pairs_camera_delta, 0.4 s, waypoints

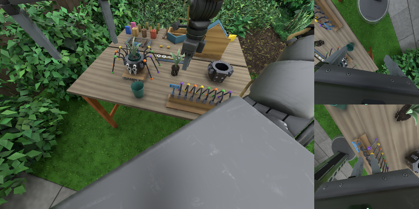R 131 -178 477, -4 56 83, 46 -72 51, 22. L -153 -130 224, 0 54 84, -86 43 -28, 110. Base. Camera 553, 0 -54 -84

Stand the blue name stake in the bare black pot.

R: position x=-38 y=+66 z=+36 rotation rx=+1.7 ry=-5.4 rz=-11.9 | L: position x=+0 y=+0 z=+0 | base forward=+0 left=+0 turn_left=+0.0
